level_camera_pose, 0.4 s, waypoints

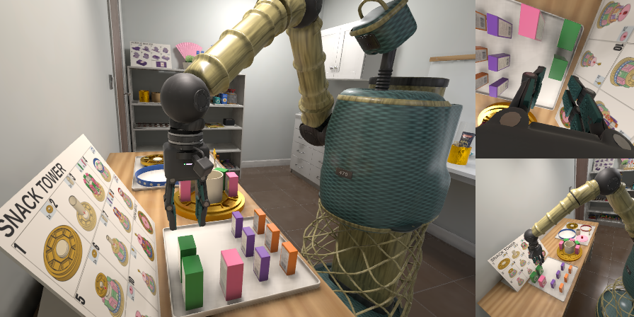R -91 263 467, 0 100 1, -95 0 -32, 44. Camera 400, 1 29 96, 100 -5 0
R477566367500600501405500468044

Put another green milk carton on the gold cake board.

R478570363500600500405500468044
